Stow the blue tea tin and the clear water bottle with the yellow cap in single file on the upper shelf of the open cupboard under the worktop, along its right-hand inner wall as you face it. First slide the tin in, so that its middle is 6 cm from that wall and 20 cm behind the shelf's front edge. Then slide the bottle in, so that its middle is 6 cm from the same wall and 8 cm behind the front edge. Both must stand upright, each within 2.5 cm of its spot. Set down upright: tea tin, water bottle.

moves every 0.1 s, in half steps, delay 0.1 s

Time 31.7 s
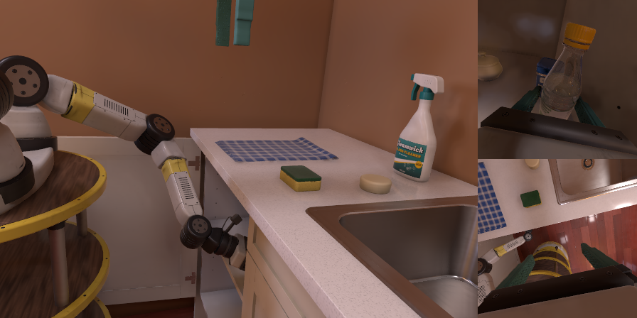C515 R497493412500600500530500405110e411426390 L540643477592539505506500400077e436561528

L462496498
L440496497
L423496495500500500503
L408494494
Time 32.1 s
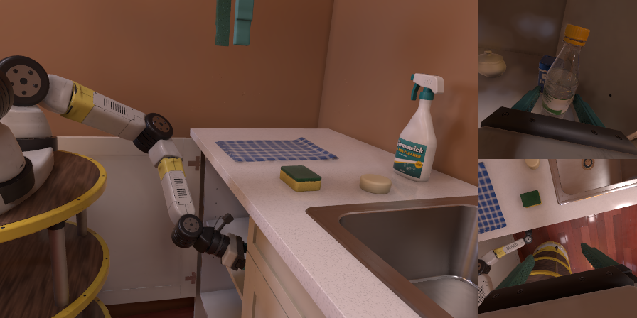C515 R496493412500600500530500404110e411426390 L530643477592539505506500400077e431561533

L402490493500500500506
L410488495
L423486495
L443488497
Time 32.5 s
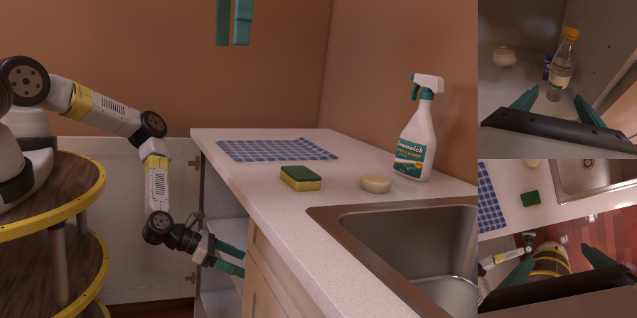C515 R496493412500600500530500404110e411426390 L510640476592540505505500400083e426560539

L461492497
L480496499
L494498499501500498503
L498498499
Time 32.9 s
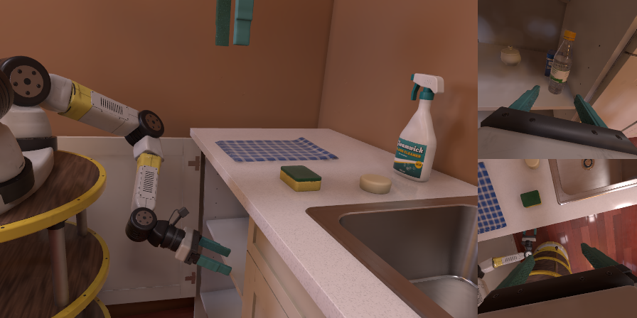C515 R496493412500600500530500404110e411426390 L503639475592539505505500400083e424561541

hold
hold
hold
hold
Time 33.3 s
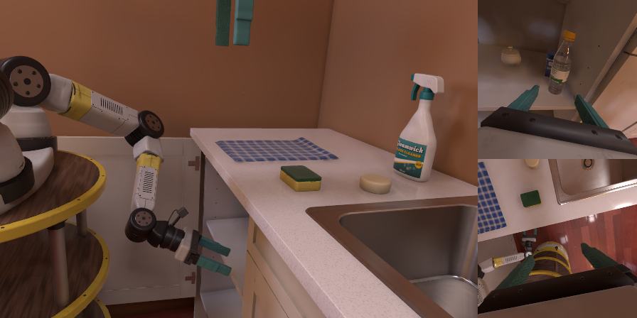C515 R496493412500600500530500405110e411426390 L503639475592539505505500400086e424561540

hold
hold
hold
hold
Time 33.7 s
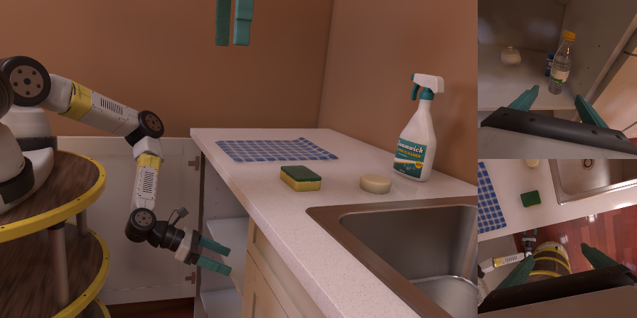C515 R496493412500600500530500405110e411426390 L503639475592539505505500400086e424561540

hold
hold
hold
hold
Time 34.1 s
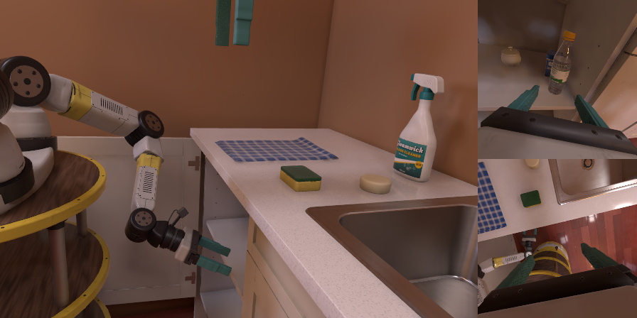C515 R496493412500600500530500404110e411426390 L503639475592539505505500400086e424561540

done
